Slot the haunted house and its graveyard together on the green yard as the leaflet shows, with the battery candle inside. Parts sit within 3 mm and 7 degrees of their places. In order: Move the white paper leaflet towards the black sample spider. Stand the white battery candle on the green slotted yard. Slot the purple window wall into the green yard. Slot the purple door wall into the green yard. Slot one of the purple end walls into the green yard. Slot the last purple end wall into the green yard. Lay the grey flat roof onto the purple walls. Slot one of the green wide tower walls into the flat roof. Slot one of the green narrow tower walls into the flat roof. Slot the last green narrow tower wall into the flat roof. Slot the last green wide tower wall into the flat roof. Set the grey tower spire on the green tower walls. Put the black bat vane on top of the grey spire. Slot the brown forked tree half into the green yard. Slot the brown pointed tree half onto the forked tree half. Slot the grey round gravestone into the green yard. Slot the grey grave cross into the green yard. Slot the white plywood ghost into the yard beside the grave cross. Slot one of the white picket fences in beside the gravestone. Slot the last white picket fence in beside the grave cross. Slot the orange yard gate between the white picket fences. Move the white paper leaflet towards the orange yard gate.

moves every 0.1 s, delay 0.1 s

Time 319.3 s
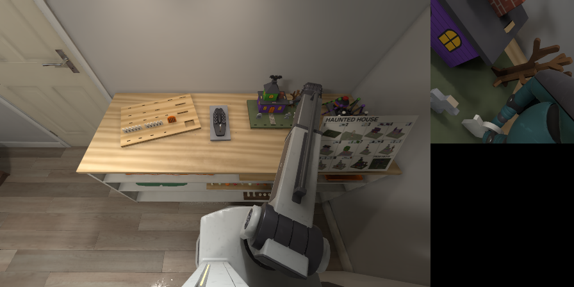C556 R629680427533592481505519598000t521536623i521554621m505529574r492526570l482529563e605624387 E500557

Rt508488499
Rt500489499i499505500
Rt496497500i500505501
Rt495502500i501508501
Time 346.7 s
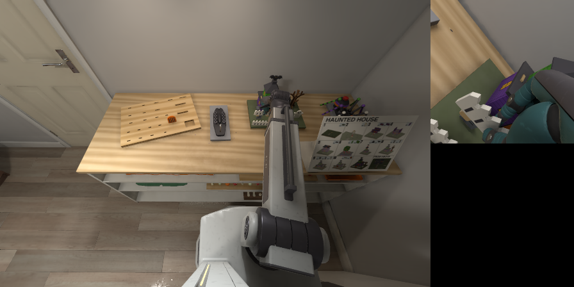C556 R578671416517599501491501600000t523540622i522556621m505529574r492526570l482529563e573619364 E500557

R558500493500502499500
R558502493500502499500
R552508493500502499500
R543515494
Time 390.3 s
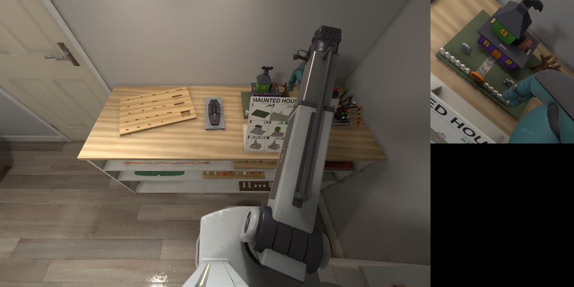C557 R585629407500588453501547588093t515490622i523603619m506605623r491532578l481532570e582578383 E500557

R446488498506500500500
R445490498506500501500
R444490498506500501500
R444490498507500501500
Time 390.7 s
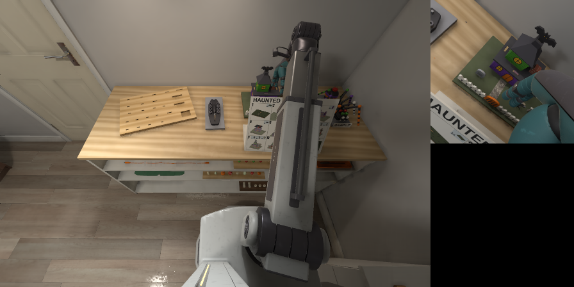C557 R562624406500592462501538592093t515490622i523603619m506605623r491532578l481532570e562575377 E500557

R445490498507500501500
R445489498506500501500
R445490498506500501500
R446490498506500500500
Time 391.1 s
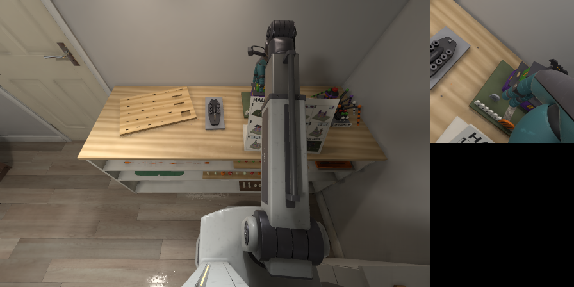C557 R539620405500596471501529596093t515490622i523603619m506605623r491532578l481532570e543573370 E500557

R447490498507500501500
R455492499506500501500
R467494499504500501500
R479496500
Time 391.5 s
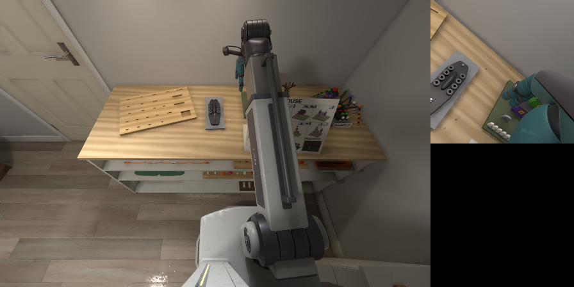C557 R520617405501598479501521598093t515490622i523603619m506605623r491532578l481532570e527571366 E500557

hold
hold
hold
hold
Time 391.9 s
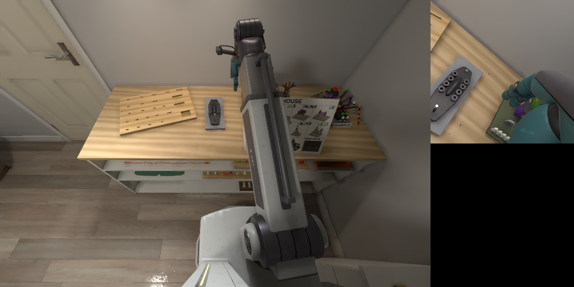C557 R518616404500598479501521598093t515490622i523603619m506605623r491532578l481532570e526571365 E500557

hold
R502501501
hold
R502500501
hold
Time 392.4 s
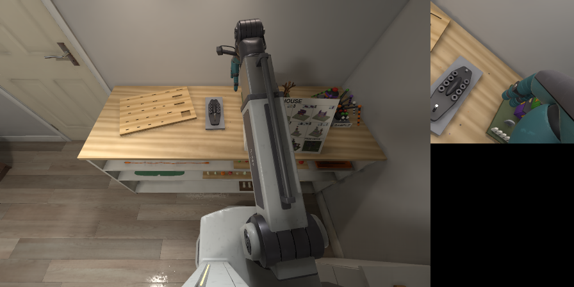C557 R518616404500598479500521598093t515490622i523603619m506605623r491532578l481532570e526571365 E500557

hold
hold
hold
hold
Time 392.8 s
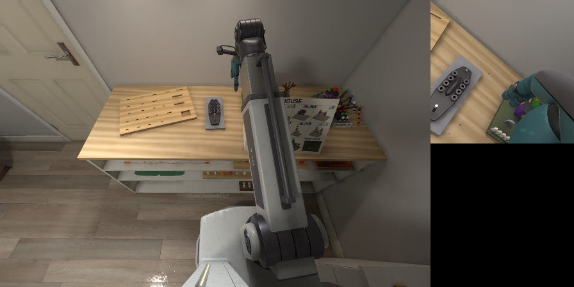C557 R518616404500598479500521598093t515490622i523603619m506605623r491532578l481532570e526571365 E500557

hold
hold
hold
hold
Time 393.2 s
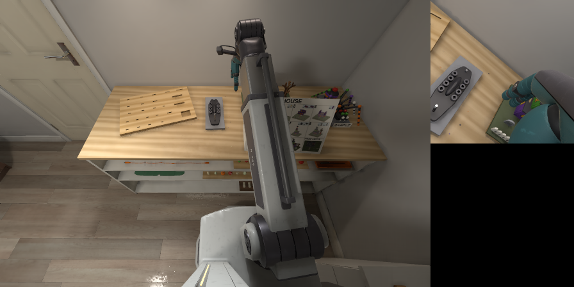C557 R518616404500598479500521598093t515490622i523603619m506605623r491532578l481532570e526571365 E500557

done
